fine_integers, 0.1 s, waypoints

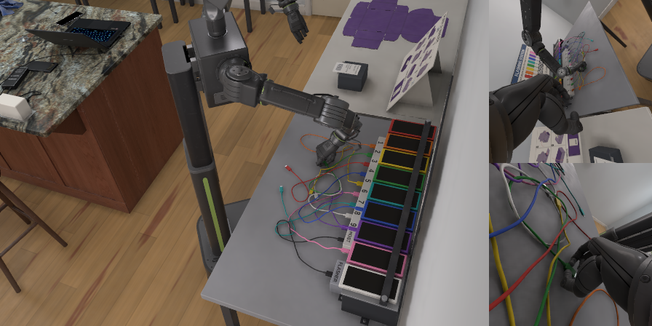R 363 -222 -2, -2 14 -99, -99 -15 0, 2, tips 15 28 91, 16 48 91, 6 37 56, -8 34 50, -17 33 46. L 401 181 316, 34 -6 -94, 18 98 0, 15, tips 14 -20 91, 14 -59 92, 6 -37 62, -8 -34 56, -17 -33 50. Base. Camera -87 -1458 1370, 8 70 -71, 97 -22 -11
36265,-22215,-168,-23140,19787,1558,208,1539,2789,9060,1570,4839,9144,570,3675,5593,-791,3358,5042,-1736,3292,4556,40074,18077,31561,2453,27764,-448,1524,1405,-1984,9067,1399,-5885,9154,555,-3651,6187,-800,-3362,5552,-1741,-3291,5011,0,0,0

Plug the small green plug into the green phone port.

36284,-22260,-190,-23042,19886,1547,0,1805,5103,7414,2071,2533,7237,570,3676,5381,-789,3457,4809,-1745,3395,4321,40078,18027,31564,2453,27764,-461,1510,1400,-2003,9067,1374,-5919,9144,556,-3652,6196,-807,-3369,5490,-1769,-3292,4957,-35,16,7
